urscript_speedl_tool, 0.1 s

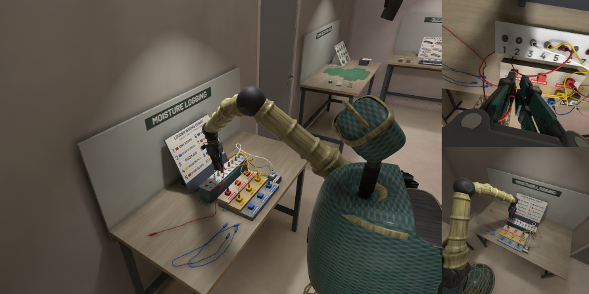R -53 934 1328, 17 97 -18, 69 1 73, 11. Base. Camera 1166, -2 52 86, 100 5 0

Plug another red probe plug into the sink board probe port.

speedl(in_tool([-0.029, 0.205, 0.091, 0.14, -0.20, 0.49]), a=5)
rq_move(255)
set_base([0.000, 0.000, 0.00])
